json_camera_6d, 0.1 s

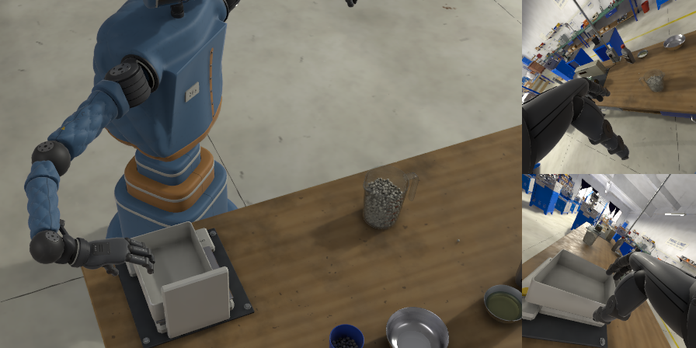R -306 214 1752, 33 54 77, 92 -35 -15, 73, tips 17 2 124, 28 91 125, 6 91 125, -17 92 121. L 191 -481 1992, -1 70 71, -88 -34 32, 96, tips 17 13 122, 29 -106 123, 6 -107 125, -18 -107 121. Camera 2390, 1 -70 -71
{"right": {"position": [-0.306, 0.214, 1.752], "rotation": [-0.192, -0.762, 0.618, 0.925, -0.351, -0.147], "gripper": 0.073, "thumb": [0.017, 0.002, 0.124], "index": [0.028, 0.091, 0.125], "middle": [0.006, 0.091, 0.125], "ring": [-0.017, 0.092, 0.121]}, "left": {"position": [0.191, -0.481, 1.992], "rotation": [-0.472, 0.626, -0.621, -0.882, -0.344, 0.323], "gripper": 0.096, "thumb": [0.017, 0.013, 0.122], "index": [0.029, -0.106, 0.123], "middle": [0.006, -0.107, 0.125], "ring": [-0.018, -0.107, 0.121]}}

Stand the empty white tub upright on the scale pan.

{"right": {"position": [-0.322, 0.202, 1.738], "rotation": [-0.194, -0.763, 0.617, 0.924, -0.353, -0.146], "gripper": 0.073, "thumb": [0.017, 0.002, 0.124], "index": [0.028, 0.091, 0.125], "middle": [0.006, 0.092, 0.124], "ring": [-0.017, 0.092, 0.121]}, "left": {"position": [0.191, -0.481, 1.992], "rotation": [-0.471, 0.625, -0.622, -0.882, -0.343, 0.324], "gripper": 0.096, "thumb": [0.017, 0.013, 0.122], "index": [0.029, -0.106, 0.123], "middle": [0.006, -0.107, 0.125], "ring": [-0.018, -0.107, 0.121]}}
